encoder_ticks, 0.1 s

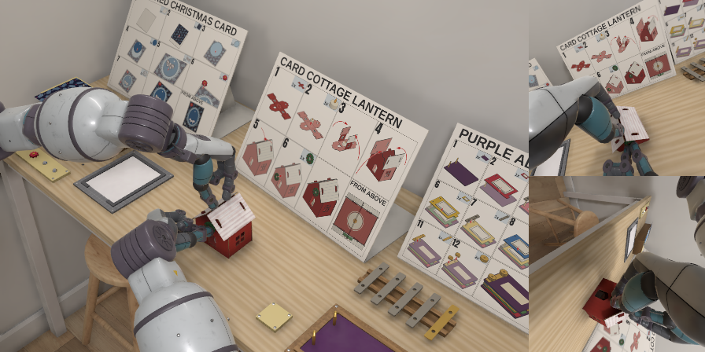R joints 85 35 -55 128 28 -66 -40, 726 21 68, 89 -8 -46, 1 99 -16, 0, tips 21 47 154, 25 66 156, 9 54 88. L joints 111 34 -65 110 49 -93 75, 781 25 123, 3 -14 -99, -99 -12 -1, 5, tips 21 -39 153, 24 -75 155, 9 -55 93. Torso joints 292. Base. Camera 150 -786 1006, 53 57 -63, 73 -68 0
3020,2446,1418,3502,2372,1299,1596,0,21,47,154,25,66,156,9,54,88,3317,2435,1308,3305,2608,987,2905,5,21,-39,153,24,-75,155,9,-55,93,292,0,0,2048

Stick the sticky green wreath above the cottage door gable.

3020,2446,1418,3501,2372,1299,1595,0,22,51,153,26,62,155,9,54,88,3313,2434,1305,3304,2607,988,2904,6,21,-39,154,24,-75,154,9,-54,93,292,0,0,2048
